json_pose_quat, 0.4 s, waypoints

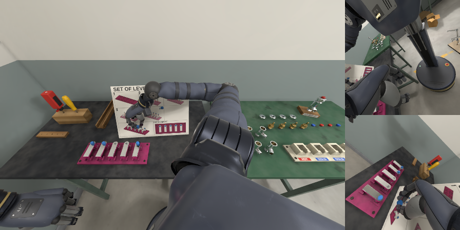R 432 -311 1016, -1 0 -100, 84 54 -1, 10, tips 16 34 124, 24 57 126, 7 59 125, -10 42 59, -22 40 54. L 373 62 1019, 0 1 -100, 81 59 1, 31, tips 15 -24 124, 24 -69 125, 6 -70 125, -10 -40 66, -21 -39 59. Base. Head -60 45. Camera 90 -70 1469, 35 -62 -71, -87 -49 0
{"right": {"position": [0.432, -0.311, 1.016], "rotation": [0.003, -0.480, -0.877, 0.004], "gripper": 0.010, "thumb": [0.016, 0.034, 0.124], "index": [0.024, 0.057, 0.126], "middle": [0.007, 0.059, 0.125], "ring": [-0.010, 0.042, 0.059], "little": [-0.022, 0.040, 0.054]}, "left": {"position": [0.373, 0.062, 1.019], "rotation": [0.001, 0.451, 0.892, 0.004], "gripper": 0.031, "thumb": [0.015, -0.024, 0.124], "index": [0.024, -0.069, 0.125], "middle": [0.006, -0.070, 0.125], "ring": [-0.010, -0.040, 0.066], "little": [-0.021, -0.039, 0.059]}, "base": [0.000, 0.000, 0.000], "head": [-1.054, 0.784]}

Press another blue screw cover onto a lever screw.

{"right": {"position": [0.458, -0.253, 0.974], "rotation": [0.001, -0.457, -0.889, -0.001], "gripper": 0.000, "thumb": [0.015, 0.039, 0.123], "index": [0.024, 0.055, 0.125], "middle": [0.007, 0.056, 0.124], "ring": [-0.010, 0.041, 0.060], "little": [-0.021, 0.040, 0.055]}, "left": {"index": [0.024, -0.070, 0.125], "middle": [0.007, -0.070, 0.125]}}
